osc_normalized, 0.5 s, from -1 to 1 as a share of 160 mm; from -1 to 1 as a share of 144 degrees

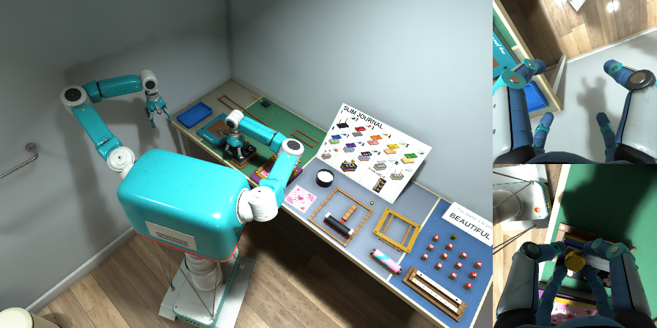R 439 -31 64, 0 -1 -100, 65 -76 0, 34, tips 0 -24 123, 23 0 123, 0 23 123, -23 0 123. L 404 344 208, -1 0 -100, -100 0 1, 93, tips 0 53 123, 53 0 124, 0 -53 123, -54 0 123. Base. Camera -486 -414 1194, 60 21 -77, 33 -94 -1

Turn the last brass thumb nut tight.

[0.001, 0.005, 0.003, -0.001, 0.003, 0.406, 0.47, 0.000, 0.000, 0.000, 0.000, 0.000, 0.000, 0.000, 0.000, 0.000, 0.000, 0.000, 0.000, 0.000, 0.000, 0.000, 0.000, 0.000, 0.000, -0.47, 0.000, 0.000, 0.000, 0.000, 0.000, 0.000, 0.000, 0.000, 0.000, 0.000, 0.000, 0.000, 0.000, 0.000, 0.000]
